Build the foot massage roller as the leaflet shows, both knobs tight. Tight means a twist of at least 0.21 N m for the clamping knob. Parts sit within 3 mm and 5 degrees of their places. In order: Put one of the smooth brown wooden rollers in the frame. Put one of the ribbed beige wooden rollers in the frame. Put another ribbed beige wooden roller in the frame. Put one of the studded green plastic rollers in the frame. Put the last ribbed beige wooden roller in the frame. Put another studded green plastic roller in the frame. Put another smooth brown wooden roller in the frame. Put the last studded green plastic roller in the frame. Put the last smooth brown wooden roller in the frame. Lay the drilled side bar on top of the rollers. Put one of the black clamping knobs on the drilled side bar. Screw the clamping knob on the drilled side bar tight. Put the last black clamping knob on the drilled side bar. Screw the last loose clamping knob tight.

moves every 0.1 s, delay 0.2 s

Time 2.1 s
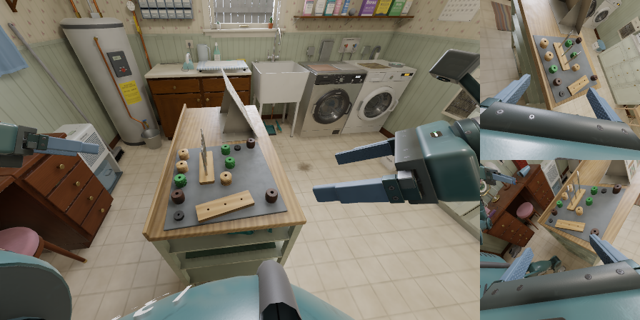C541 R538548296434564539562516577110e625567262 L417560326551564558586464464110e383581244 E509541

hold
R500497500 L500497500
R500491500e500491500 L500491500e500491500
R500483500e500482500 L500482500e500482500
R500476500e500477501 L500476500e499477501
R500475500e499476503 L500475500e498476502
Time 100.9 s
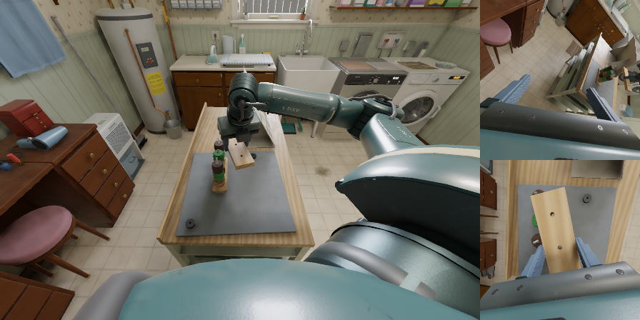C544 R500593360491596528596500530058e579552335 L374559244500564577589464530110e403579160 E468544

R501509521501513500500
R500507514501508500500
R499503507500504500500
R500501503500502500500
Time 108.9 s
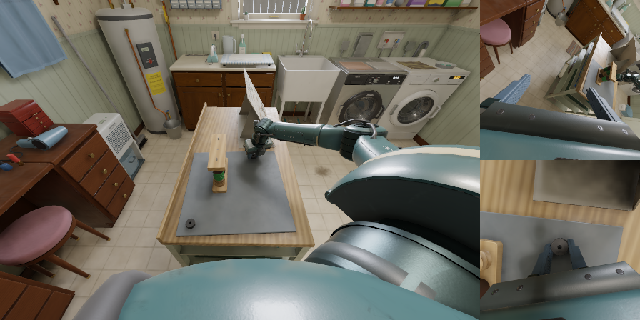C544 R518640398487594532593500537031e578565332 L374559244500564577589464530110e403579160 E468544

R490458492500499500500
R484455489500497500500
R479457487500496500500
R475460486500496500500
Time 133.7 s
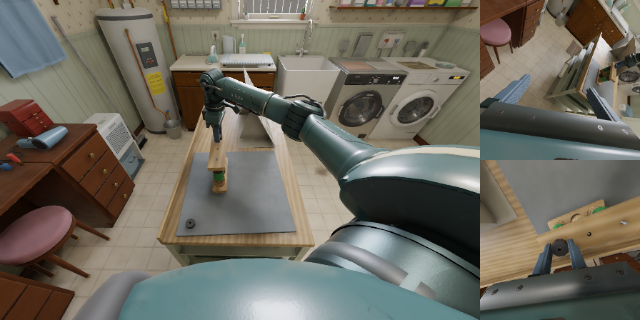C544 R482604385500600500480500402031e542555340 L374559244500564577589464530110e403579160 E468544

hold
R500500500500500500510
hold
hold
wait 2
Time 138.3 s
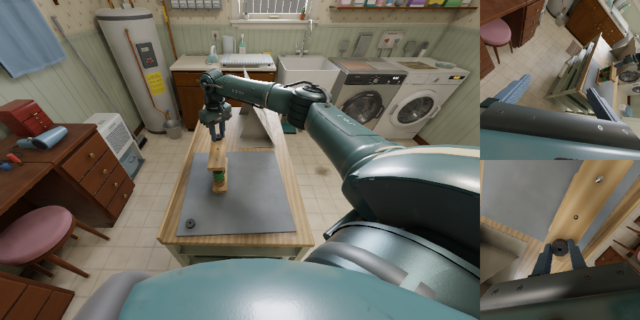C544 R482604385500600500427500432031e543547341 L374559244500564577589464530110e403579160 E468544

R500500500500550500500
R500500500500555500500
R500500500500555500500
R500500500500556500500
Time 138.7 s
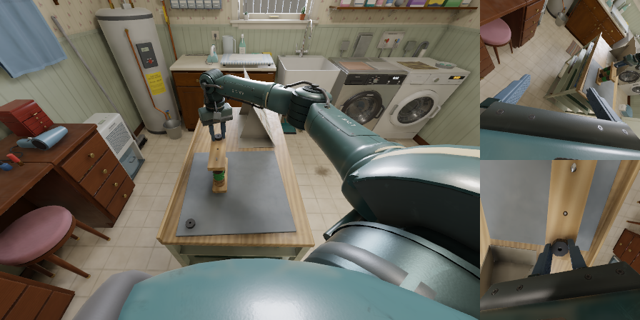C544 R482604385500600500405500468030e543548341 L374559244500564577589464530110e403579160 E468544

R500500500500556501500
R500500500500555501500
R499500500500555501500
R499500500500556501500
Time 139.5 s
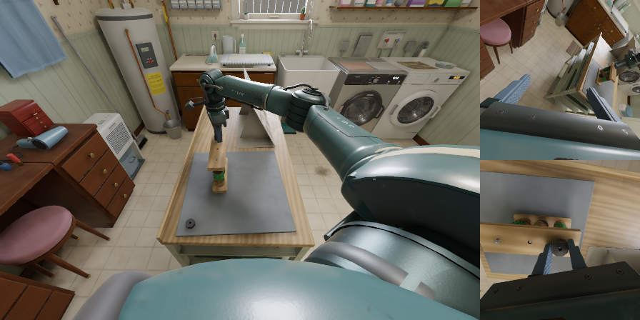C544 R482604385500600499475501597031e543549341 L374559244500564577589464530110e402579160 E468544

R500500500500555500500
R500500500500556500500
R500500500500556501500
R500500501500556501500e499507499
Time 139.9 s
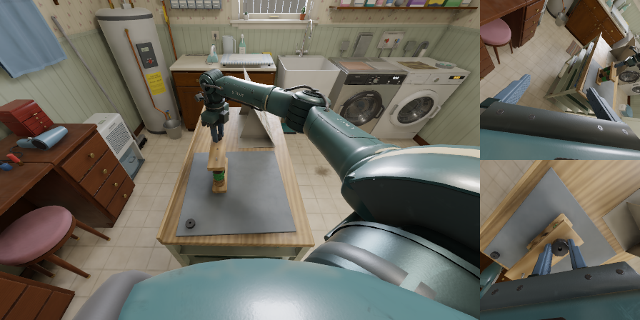C544 R482604385500600500563500578031e543550341 L374559244500564577589464530110e402579160 E468544

R499500501500555501500
R500500501500556501500
R500500501500556501500
R500500501500556501500
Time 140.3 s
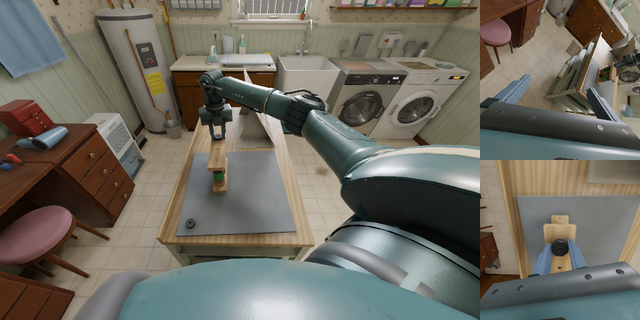C544 R482604385500600500598500517031e543552341 L374559244500564577589464530110e403579160 E468544

R500500501500556501500
R500500500500555501500
R500500500500555501500
R500500500500556501500
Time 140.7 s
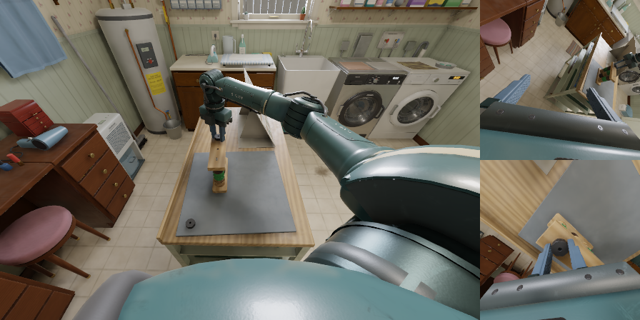C544 R482604385500600500573500431031e542554340 L374559244500564577589464530110e403579160 E468544

R500500500500556501500
R500500500500555500500
R500500500500543500500
R500500500500522500500
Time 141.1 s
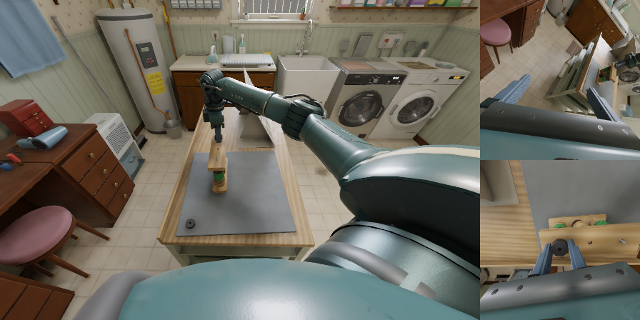C544 R482604385500600500509500400031e542555340 L374559244500564577589464530110e403579160 E468544

hold
hold
R500500500501500500510
hold
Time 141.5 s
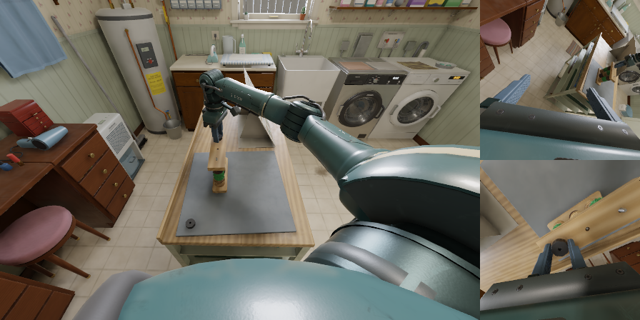C544 R482604385500600499470500405030e541556340 L374559244500564577589464530110e403579160 E468544

hold
hold
R500500500500496500500
R500500500500478500500
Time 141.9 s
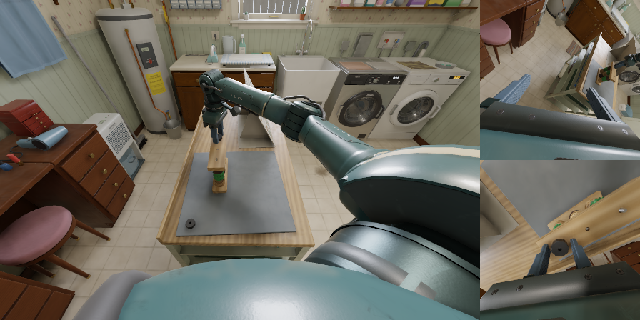C544 R482604385500600500470500405040e542556340 L374559244500564577589464530110e403579160 E468544

R500500500500459500500
R500500500500451500500
R500499500500449500500
R500500500500448499500
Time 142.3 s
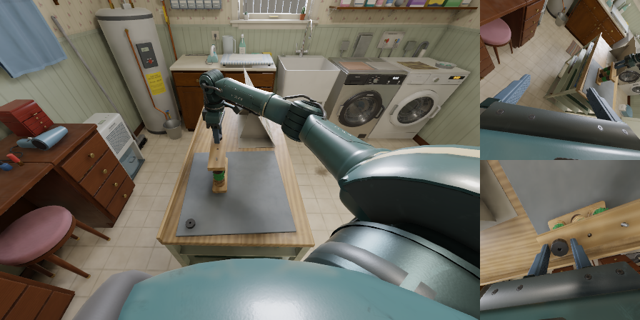C544 R482604385500600500510500401040e542555340 L374559244500564577589464530110e403579160 E468544

R500500500500448499500
R500500500500448500500
R500500500500448500500
R500500501500449500500
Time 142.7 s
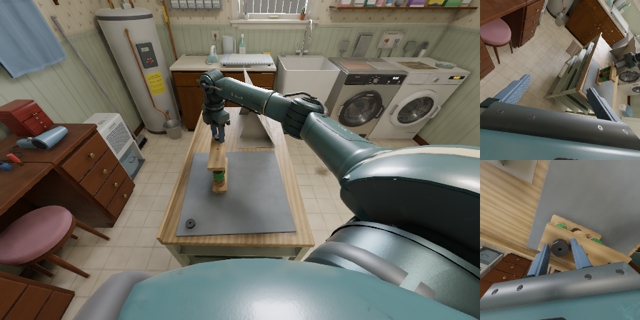C544 R482604385500600500576500435040e543553340 L374559244500564577589464530110e403579160 E468544

R500500500500449500500
R500500500500448500500
R500500500501448499500
R500500500501448499500
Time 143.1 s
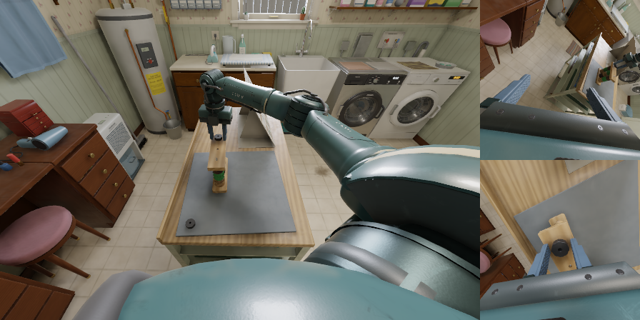C544 R482604385500600500600500496040e543552340 L374559244500564577589464530110e403579160 E468544

R500500500500448500500
R500500500500449500500
R500500500500449500500
R500499500500448499500
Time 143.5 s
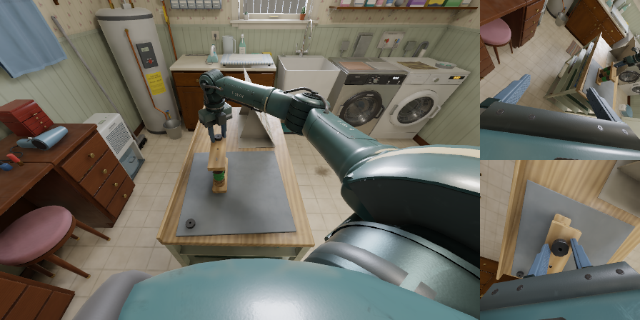C544 R482604385500600500574500567040e543551341 L374559244500564577589464530110e403579160 E468544

R500500500500448499500
R500500500500448500500
R500500500500452500500
R500500500500470500500
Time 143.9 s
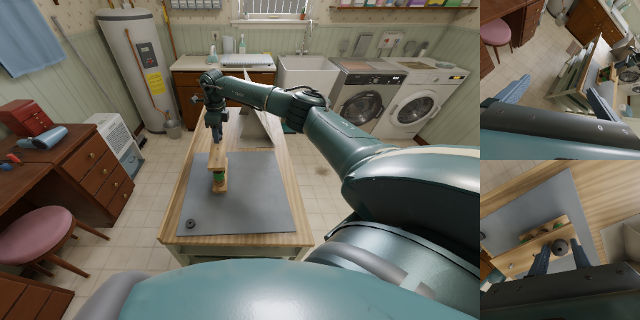C544 R482604385500600500507500600040e543550341 L374559244500564577589464530110e403579160 E468544

R500500500500489500500
hold
hold
R500500500500501500478
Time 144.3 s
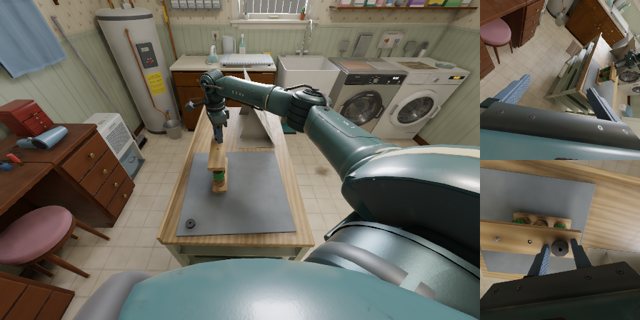C544 R482604385500600500461500592040e543549341 L374559244500564577589464530110e403579160 E468544

hold
R500500500500500500500
hold
R500500500500503500500
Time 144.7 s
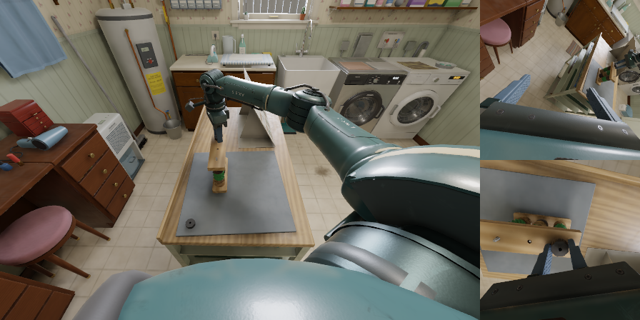C544 R482604385500600500462500592031e543549341 L374559244500564577589464530110e403579160 E468544

R500500500500521500500
R500501500500541500500
R500501500500550500500
R500501500500552500500
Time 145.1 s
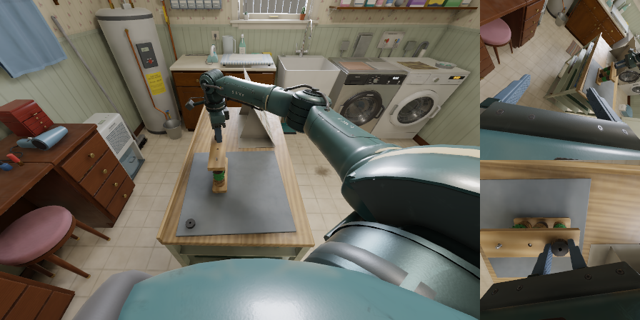C544 R482604385500600500492500600031e543550341 L374559244500564577589464530110e403579160 E468544

R500501500500552501500
R500501500500552501500
R500502500500552501500
R500502500500552501500
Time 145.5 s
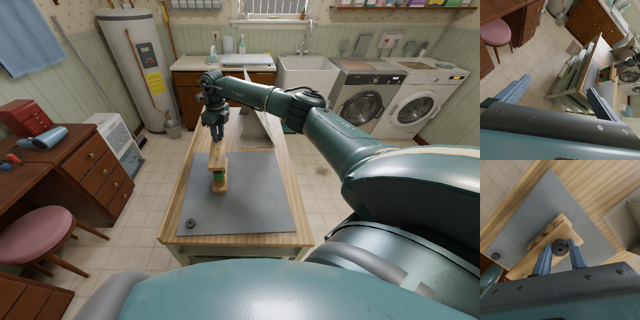C544 R482604385500600500563500578031e543551341 L374559244500564577589464530110e403579160 E468544

R500502500500552501500
R500502500499553501500
R500503500499553501500
R500503500500550501500
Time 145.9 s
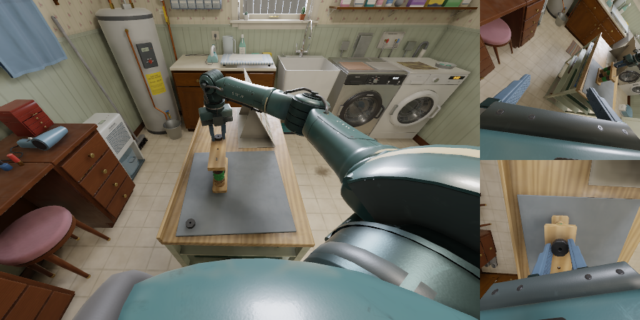C544 R482604385500600500599500511031e543552341 L374559244500564577589464530110e403579160 E468544

R500503500500541501500
R500503500499531500500
R500502500499518500500
hold
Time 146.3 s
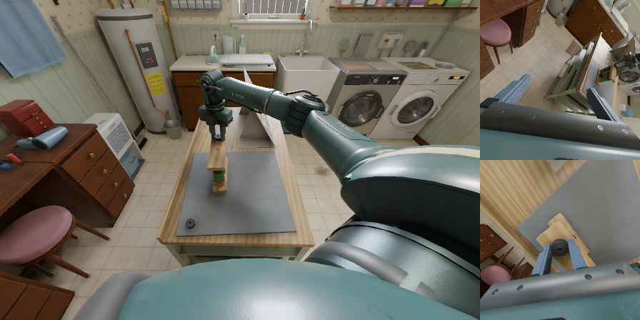C544 R482604385500600500588500453031e543553340 L374559244500564577589464530110e403579160 E468544

hold
hold
R500501500
R500500500500501500514
hold
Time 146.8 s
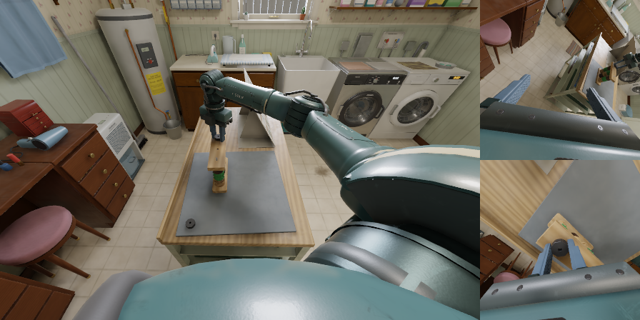C544 R482604385500600500585500448030e543553340 L374559244500564577589464530110e403579160 E468544

hold
hold
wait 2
R499490496500499500500
R498482491500497500500
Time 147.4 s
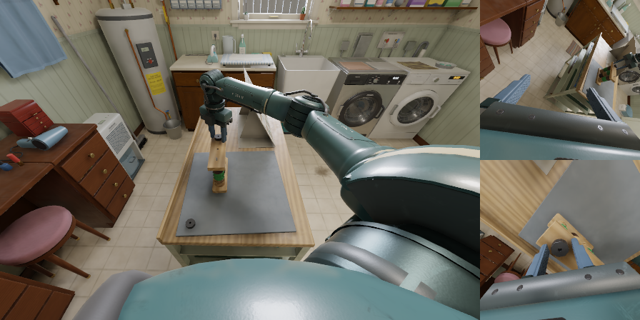C544 R482604385500600500585500447044e543553340 L374559244500564577589464530110e403579160 E468544

R496482484502492499500
R495488477503486498500
R493494470503482498500
R492498465503481498500
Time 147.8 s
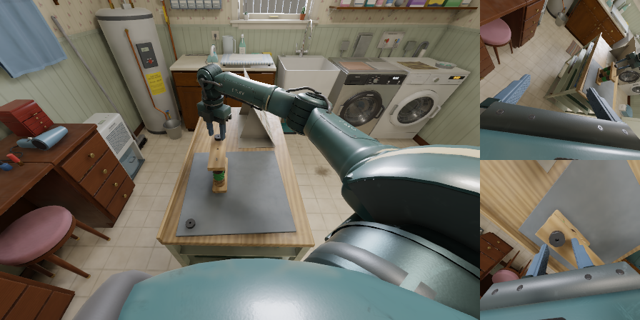C544 R481598380501600502589500455044e546551341 L374559244500564577589464530110e403579160 E468544

R492500464504482499500
R492500464504482499500
R492501465503482499500e503506499
R492502466503481500500e501507499
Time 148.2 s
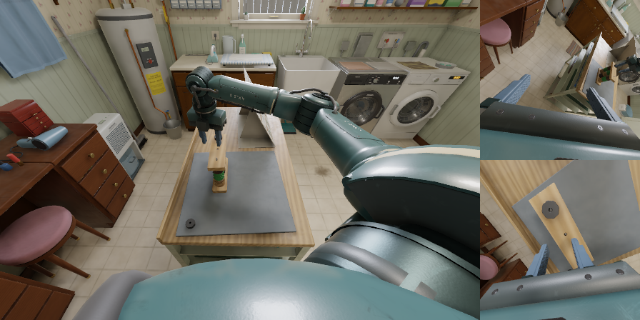C544 R478597367502600507597500477044e549552341 L374559244500564577589464530110e403579160 E468544

R492504467504481500500
R492506468504482500503
R491508469503482500500
R492510470503482500500
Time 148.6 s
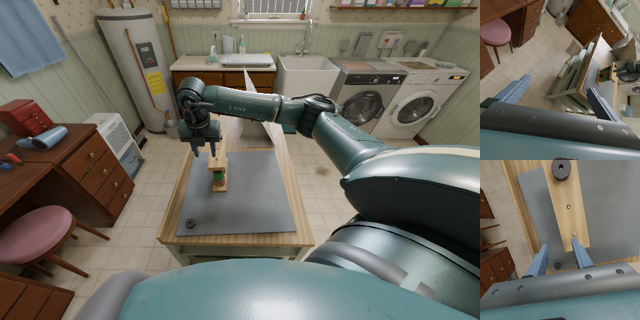C544 R475598352499599514600500505044e550554340 L374559244500564577589464530110e402579160 E468544

R492512471504482501500
R492514472504481502500
R492517473503481502500
R493520474503482502500
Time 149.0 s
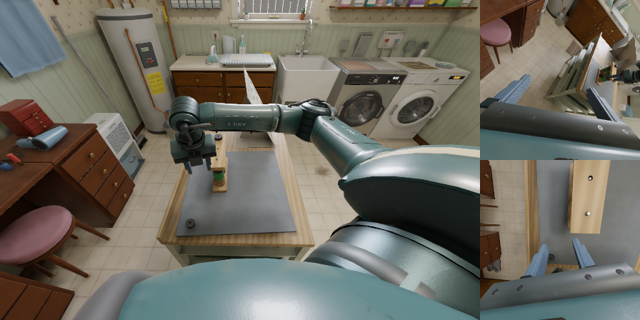C544 R472602339494598518595500532047e549556340 L374559244500564577589464530110e402579160 E468544

R493522475503482502500
R493524475503482502500
R493526477503481502500
R493528478503481503500
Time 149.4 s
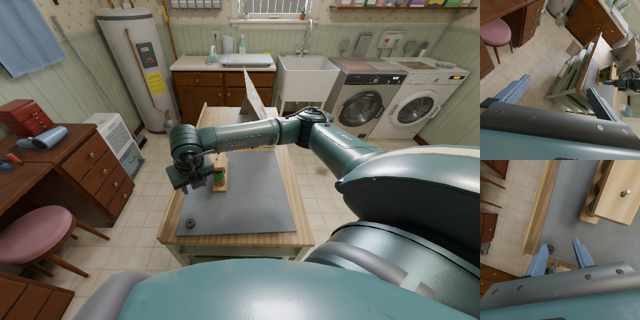C544 R469610327486597520582500557047e548561339 L374559244500564577589464530110e402579160 E468544

R494529478503482503500
R494528480503483503500
R495522485502487503500
R497515489501491502500
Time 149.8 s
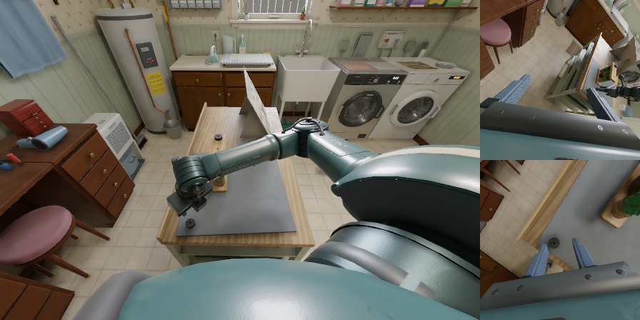C544 R466623316475595519561500579047e548568336 L374559244500564577589464530110e402579160 E468544

R499508494500495501500
R500504498500498500500
hold
R500500500
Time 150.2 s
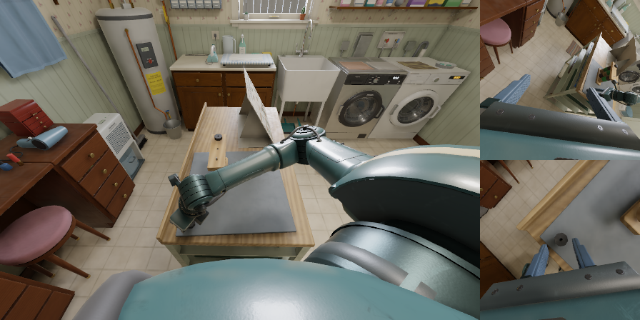C544 R464629312471594517551500586047e548570335 L374559244500564577589464530110e402579160 E468544

hold
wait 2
R499507502
R498514503
R497518503
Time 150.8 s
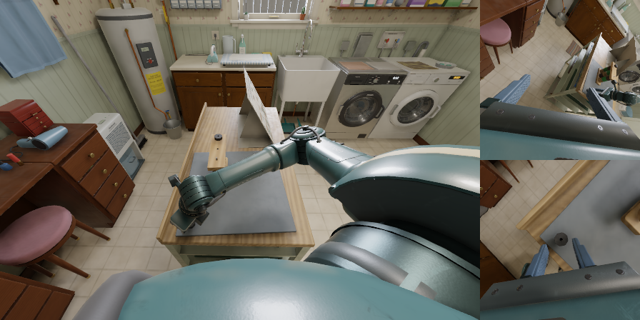C544 R464629312471594518551500586047e548571335 L374559244500564577589464530110e402579160 E468544

R497518502e497504498
R497516502
R497511502
R499507501
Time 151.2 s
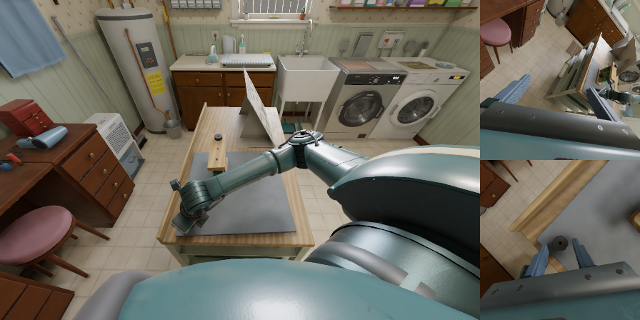C544 R463637314471594518551500586047e547573334 L374559244500564577589464530110e402579160 E468544

hold
hold
R500500500500500500474
hold
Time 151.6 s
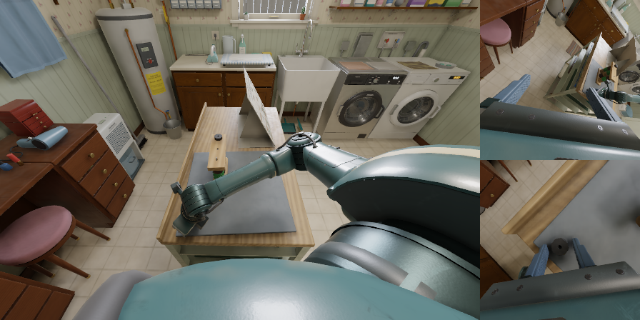C544 R463639314471594518551500586047e547574334 L374559244500564577589464530110e402579160 E468544

hold
hold
hold
hold
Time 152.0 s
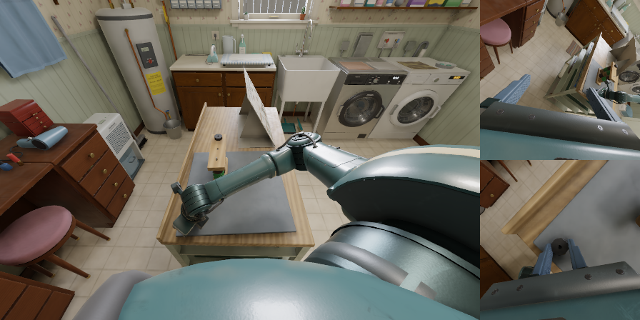C544 R463639314471594518551500586030e547574334 L374559244500564577589464530110e402579160 E468544

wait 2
R501488500
R504474501
R508462507
R512455513
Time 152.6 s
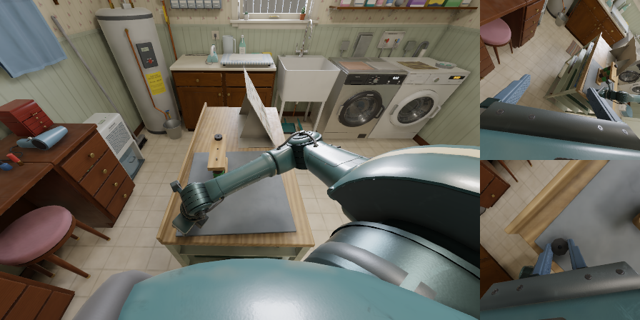C544 R463636314471594518551500586030e547573334 L374559244500564577589464530110e403579160 E468544

R516454520
R519457525
R521461529e530472505
R523465533e533473502
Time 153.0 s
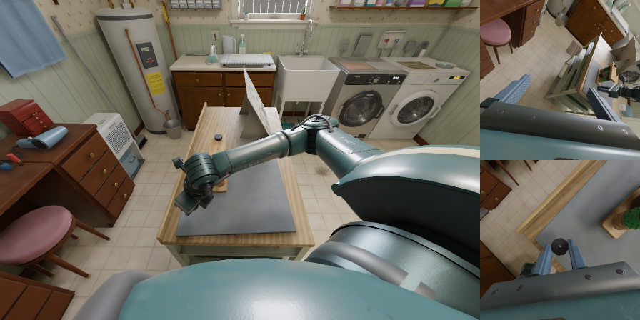C544 R470615322471594518551500586030e557561338 L374559244500564577589464530110e403579160 E468544

R525470536
R527475538
R529479540
R528482539
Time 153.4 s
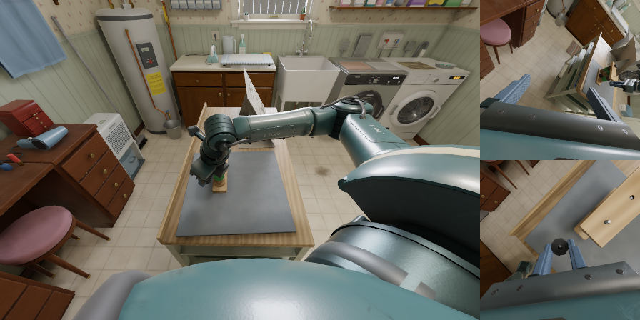C544 R479603335471594517551500586030e567553339 L374559244500564577589464530110e403579160 E468544

R522487531
R514492520
R507496511
R503499505
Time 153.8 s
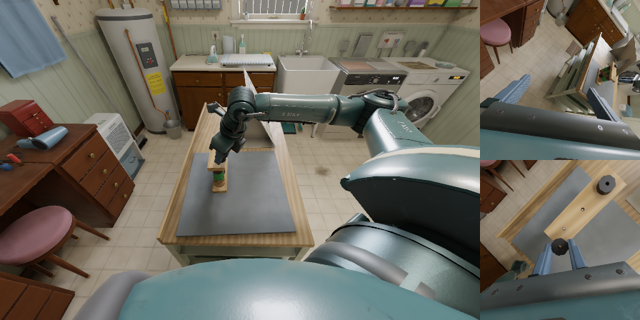C544 R489597350471594517551500586030e580548335 L374559244500564577589464530110e403579160 E468544

hold
hold
hold
hold
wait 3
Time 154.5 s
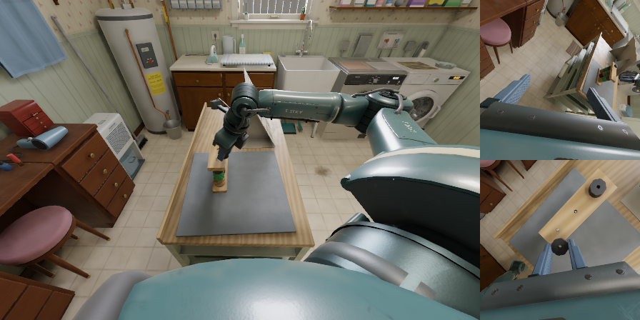C544 R490596352471594518551500586030e581548335 L374559244500564577589464530110e403579160 E468544

R491504505
R482508510
R482511510
R487511507
R494509504
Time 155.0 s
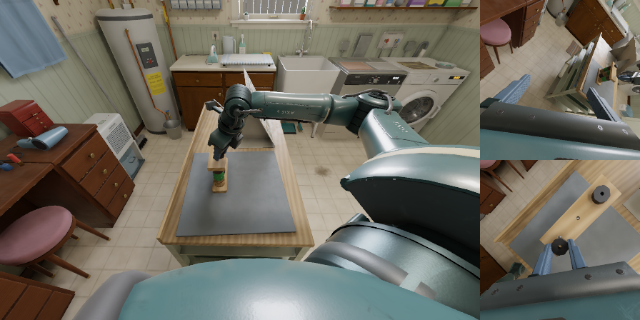C544 R485599355471594517551500586030e576550337 L374559244500564577589464530110e403579160 E468544

R499507501
R500504500
R500502500
hold
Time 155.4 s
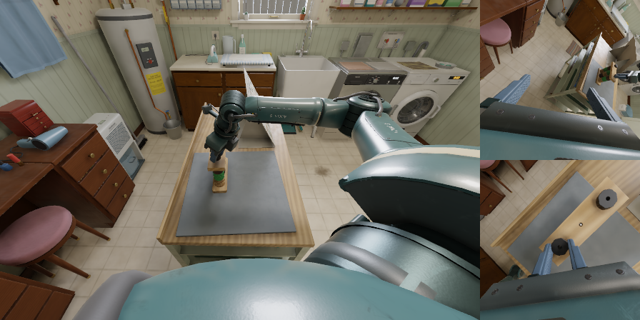C544 R483602356471594517551500586030e574551337 L374559244500564577589464530110e403579160 E468544

hold
R500500500500500500512
hold
hold
hold
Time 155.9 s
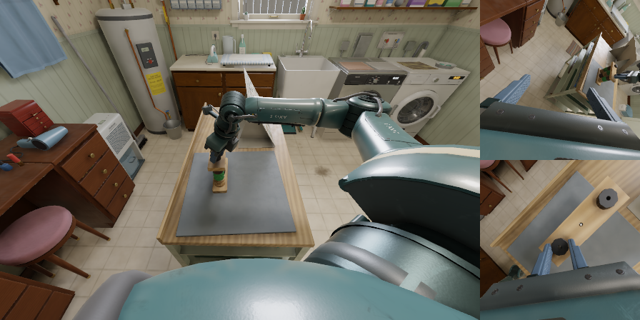C544 R483602356471594517551500586041e574551337 L374559244500564577589464530110e403579160 E468544

R500500500499500499500
R500501500497500496500
R500501500495500492500
R500502500493500488500
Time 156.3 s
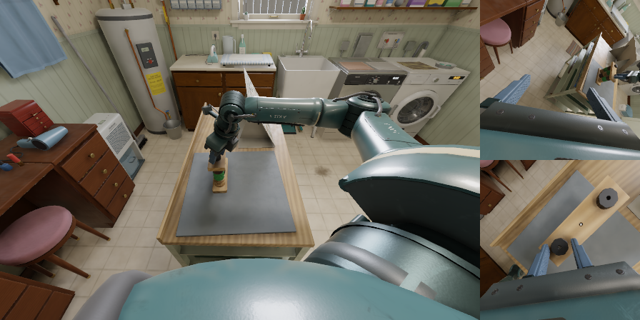C544 R483602356473595516551500586042e573551338 L374559244500564577589464530110e403579160 E468544

R500502500492500487500e475494507
R500502500492500487500
R500501499493500488500
R500500499495500491500
